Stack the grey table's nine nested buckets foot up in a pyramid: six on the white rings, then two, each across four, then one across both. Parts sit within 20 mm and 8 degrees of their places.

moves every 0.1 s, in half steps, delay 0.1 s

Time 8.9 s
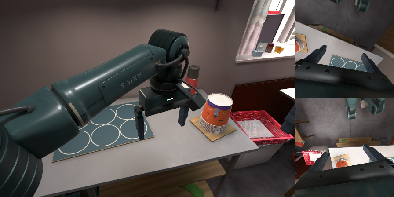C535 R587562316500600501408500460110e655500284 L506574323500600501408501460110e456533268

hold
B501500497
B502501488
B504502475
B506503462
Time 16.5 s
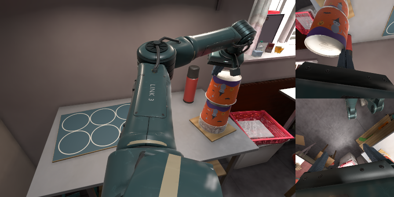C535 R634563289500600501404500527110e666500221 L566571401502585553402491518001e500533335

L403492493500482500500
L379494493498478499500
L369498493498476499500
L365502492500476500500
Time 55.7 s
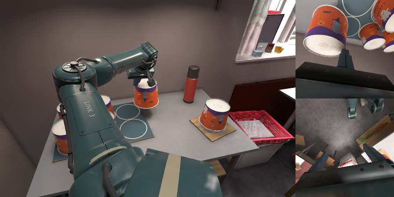C535 R634562289500600501404500527110e666500221 L478593415472584546407488464000e456542325

L409576514499482502500
L433568511499488502500
L459554507502492501500
L482538503
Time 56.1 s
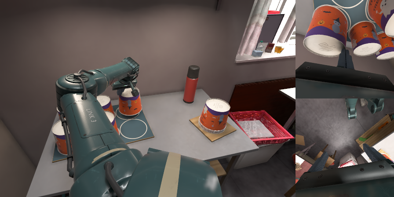C535 R634562289500600501404500527110e666499221 L458609418465584541413487453000e455549325

L496524499
L501512498
hold
L503506500
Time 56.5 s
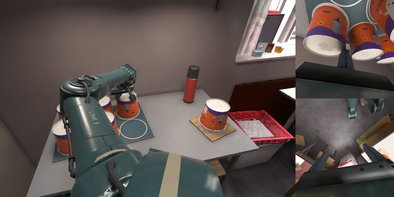C535 R634562289500600501404500527110e666499221 L455614418464584542414487451000e456552325

hold
L503506500498500499507
hold
hold
hold
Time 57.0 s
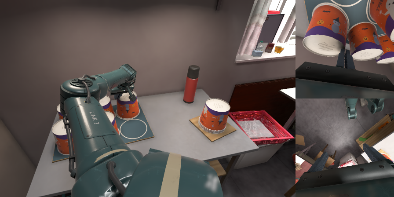C535 R634563289500600501404500527110e666499221 L455614419464584541414488450004e456552325

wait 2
L504490498
L510472498
L535450493500508500500
L566438488500514500510
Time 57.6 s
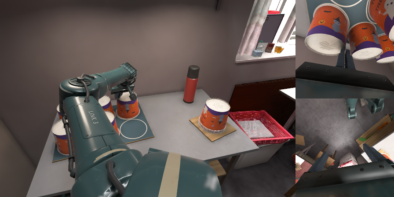C535 R634563289500600501404500527110e666500221 L456612418464584541414488451005e456550325

L598444481498518499500
L617458477498520499500
L629472476501524498500
L630482475501524498500
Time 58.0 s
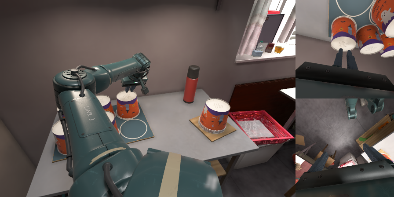C535 R634562289500600501404500527110e666499221 L476600415470584545408488462015e455545325

L633490474498524499500
L633494474498524499500
L633498474498524499500e553488522
L634502473500526497500
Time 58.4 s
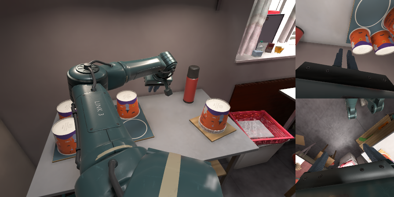C535 R634563289500600501404500527110e666500221 L508597408481584550402489482015e466543330

L631504473500524497500
L631508473498524499500
L631512473498524499500
L631514473501524498500
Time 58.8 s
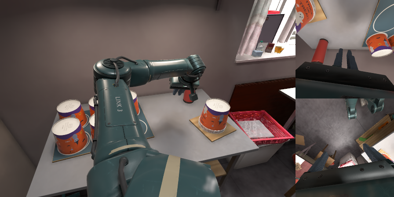C535 R634562289500600501404500527110e665500220 L534598403490585552401490498015e477543334

L619516476501522498500
L605516479498520499500
L576512486498514499500
L546508489501510498500
